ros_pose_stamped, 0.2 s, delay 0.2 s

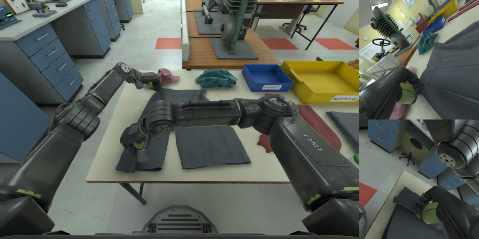R 338 152 56, 0 1 -100, 18 98 1, 0, tips 16 45 122, 21 59 126, 4 56 124, -13 53 122, -28 56 109. L 714 123 29, 16 -19 -97, -62 74 -25, 0, tips 10 -50 119, 22 -57 125, 4 -62 127, -12 -51 122, -27 -53 109. Base. Head 0 50. Camera 101 1 518, 64 0 -77, 0 -100 0
right_pose: {position: {x: 0.3381, y: 0.1524, z: 0.0559}, orientation: {x: 0.089, y: 0.996, z: 0.003, w: 0.000}}
right_gripper: {position: 0.0000}
right_thumb: {thumb_x: 0.0159, thumb_y: 0.0452, thumb_z: 0.1221}
right_index: {index_x: 0.0206, index_y: 0.0586, index_z: 0.1256}
right_middle: {middle_x: 0.0039, middle_y: 0.0561, middle_z: 0.1241}
right_ring: {ring_x: -0.0127, ring_y: 0.0528, ring_z: 0.1220}
right_little: {little_x: -0.0280, little_y: 0.0556, little_z: 0.1090}
left_pose: {position: {x: 0.7140, y: 0.1230, z: 0.0295}, orientation: {x: -0.338, y: 0.933, z: -0.118, w: 0.043}}
left_gripper: {position: 0.0000}
left_thumb: {thumb_x: 0.0096, thumb_y: -0.0504, thumb_z: 0.1194}
left_index: {index_x: 0.0220, index_y: -0.0565, index_z: 0.1255}
left_middle: {middle_x: 0.0043, middle_y: -0.0617, middle_z: 0.1274}
left_ring: {ring_x: -0.0124, ring_y: -0.0514, ring_z: 0.1219}
left_little: {little_x: -0.0273, little_y: -0.0531, little_z: 0.1095}
base: {forward: 0.0000, left: 0.0000, turn_left: 0.000}
head: {pan: 0.001, tilt: 0.873}

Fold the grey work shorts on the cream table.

right_pose: {position: {x: 0.3391, y: 0.1430, z: 0.0722}, orientation: {x: 0.089, y: 0.996, z: 0.012, w: 0.002}}
right_thumb: {thumb_x: 0.0169, thumb_y: 0.0553, thumb_z: 0.1181}
right_index: {index_x: 0.0206, index_y: 0.0476, index_z: 0.1216}
right_middle: {middle_x: 0.0040, middle_y: 0.0556, middle_z: 0.1231}
right_ring: {ring_x: -0.0127, ring_y: 0.0526, ring_z: 0.1220}
right_little: {little_x: -0.0280, little_y: 0.0547, little_z: 0.1090}
left_pose: {position: {x: 0.7118, y: 0.1201, z: 0.0367}, orientation: {x: -0.338, y: 0.933, z: -0.115, w: 0.043}}
left_thumb: {thumb_x: 0.0196, thumb_y: -0.0772, thumb_z: 0.1029}
left_index: {index_x: 0.0196, index_y: -0.0344, index_z: 0.1145}
left_middle: {middle_x: 0.0050, middle_y: -0.0444, middle_z: 0.1194}
left_ring: {ring_x: -0.0121, ring_y: -0.0508, ring_z: 0.1213}
left_little: {little_x: -0.0272, little_y: -0.0531, little_z: 0.1095}
head: {pan: -0.001, tilt: 0.873}
